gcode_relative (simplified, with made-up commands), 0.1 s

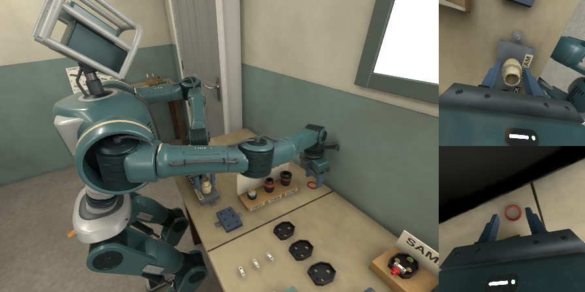R 662 -257 34, 17 -3 -98, -18 -98 0, 56. L 277 -97 51, 0 0 -100, -100 0 0, 48. Base. Camera 103 -684 598, 33 79 -53, 90 -43 -8

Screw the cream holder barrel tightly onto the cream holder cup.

T2 G91 G1 X-0.1 Y-0.1 Z-0.4 A0.0 B0.0 C11.0 S48.0
